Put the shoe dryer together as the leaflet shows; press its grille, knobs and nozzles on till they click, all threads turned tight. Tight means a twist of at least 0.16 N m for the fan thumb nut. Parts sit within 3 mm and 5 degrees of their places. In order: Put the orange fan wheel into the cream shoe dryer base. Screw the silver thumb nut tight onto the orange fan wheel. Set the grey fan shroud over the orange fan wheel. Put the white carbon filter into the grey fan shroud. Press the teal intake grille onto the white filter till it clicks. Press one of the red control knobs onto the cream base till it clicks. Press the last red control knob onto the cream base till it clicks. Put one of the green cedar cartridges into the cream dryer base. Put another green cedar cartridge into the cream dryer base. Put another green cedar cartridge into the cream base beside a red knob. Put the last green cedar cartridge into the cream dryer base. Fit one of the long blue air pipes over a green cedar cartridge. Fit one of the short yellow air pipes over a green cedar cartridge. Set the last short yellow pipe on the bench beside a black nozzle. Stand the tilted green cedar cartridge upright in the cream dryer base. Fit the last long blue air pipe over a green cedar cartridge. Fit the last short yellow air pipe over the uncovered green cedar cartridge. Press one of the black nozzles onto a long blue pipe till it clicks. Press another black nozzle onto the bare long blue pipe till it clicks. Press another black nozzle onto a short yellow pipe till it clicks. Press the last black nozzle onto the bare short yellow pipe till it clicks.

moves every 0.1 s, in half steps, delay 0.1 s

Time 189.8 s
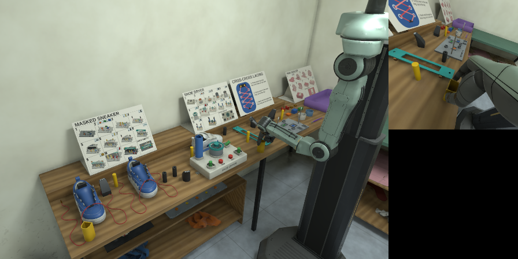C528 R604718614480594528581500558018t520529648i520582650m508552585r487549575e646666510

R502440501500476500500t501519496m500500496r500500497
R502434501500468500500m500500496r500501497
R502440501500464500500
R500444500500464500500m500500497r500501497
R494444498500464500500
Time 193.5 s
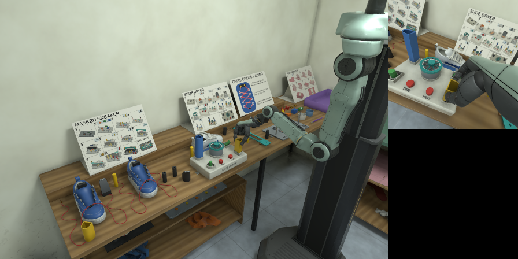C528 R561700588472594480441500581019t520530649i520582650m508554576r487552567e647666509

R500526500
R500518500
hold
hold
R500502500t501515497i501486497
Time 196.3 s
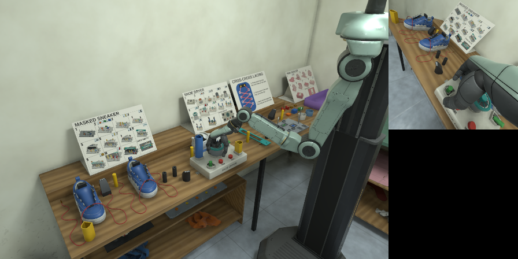C528 R523694547494599485408500539038t520517649i519595650m508552590r487548580e631664513

hold
hold
R499502502
hold
hold
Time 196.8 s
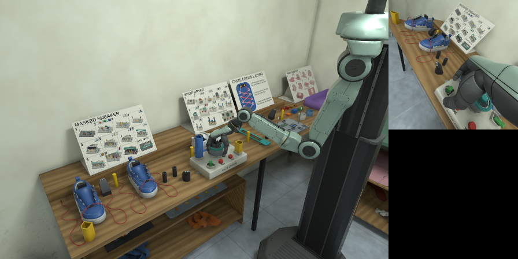C528 R523694548493598484408500539038t520517649i519595650m508552590r487548580e631664513

hold
B501500500
B505500500
B512500500
B518500500
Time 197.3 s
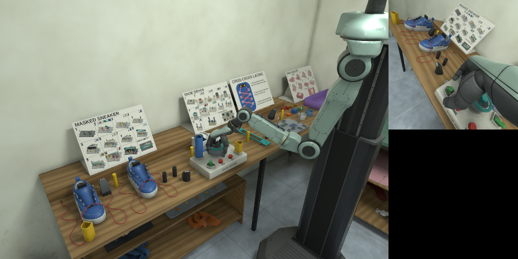C528 R523694547493598484408500539038t520517649i519595650m508552590r487548580e630664513

B523500500
B529500500
B535500500
B539500500
B544500500
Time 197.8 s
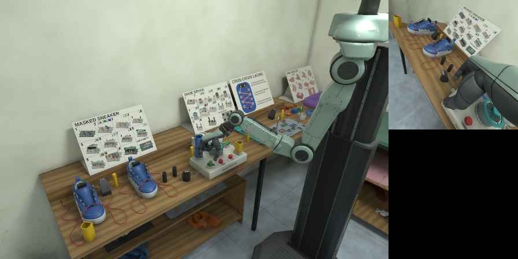C528 R510694537493598484408500539038t520517649i519595650m508552590r487548580e619664504

B548500500
B552500500
B555500500
B558500500
B561500500
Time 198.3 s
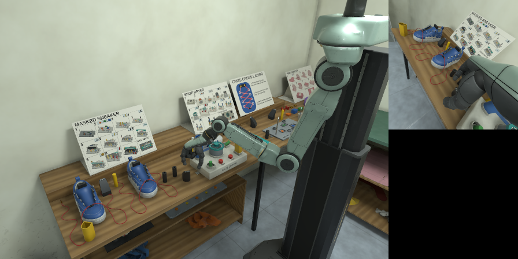C528 R487694520493598484408500539038t520517649i519595650m508552590r487548580e597664487

B563500500
B563500500
B563500500
B564500500
B563500500
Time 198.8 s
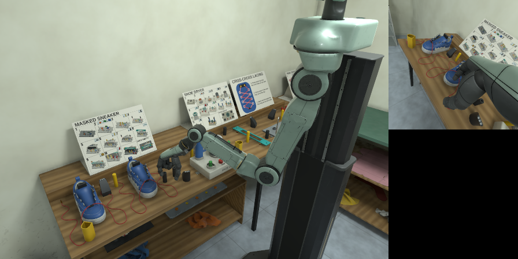C528 R459694498493598484408500539038t520517649i519595650m508552590r487548580e570664466

B562500500
B560500500
B557500501
B554500501
B552500500
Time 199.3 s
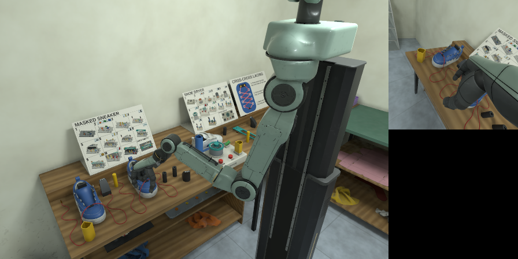C528 R433694477493599484408500539038t520517649i519595650m508552590r487548580e543664445

B548500500
B543500500
B538500500
B534500500
B529500500
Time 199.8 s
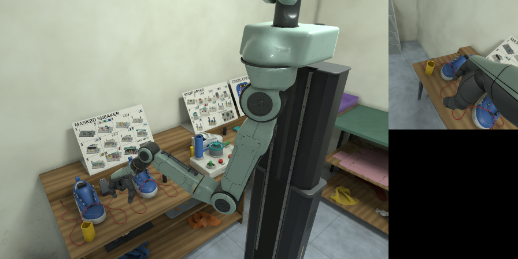C528 R415694463493599484408500539038t520517649i519595650m508552590r487548580e523664430

B523500500
B516500500
B510500500
B505500500
hold
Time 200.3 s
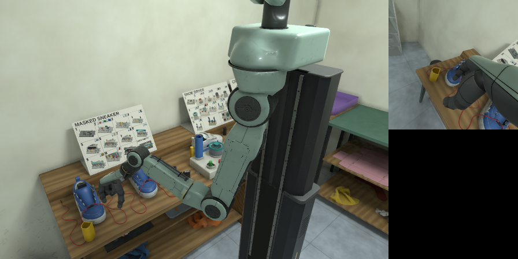C528 R406694456493599484408500539038t520517649i519595650m508552590r487548580e514664423

hold
hold
hold
R473502490504494498500
R443502480508488496500
R420504474511486495500
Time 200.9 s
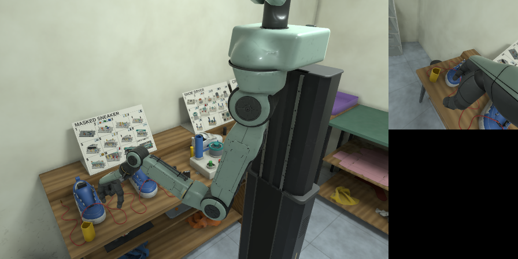C528 R404694455494599485407500537038t520517649i519595650m508552590r487548580e511664423

R411510472512484497500
R413518470514482498500
R421528472514482498500
R448540479511486498500
R477544491507490500500
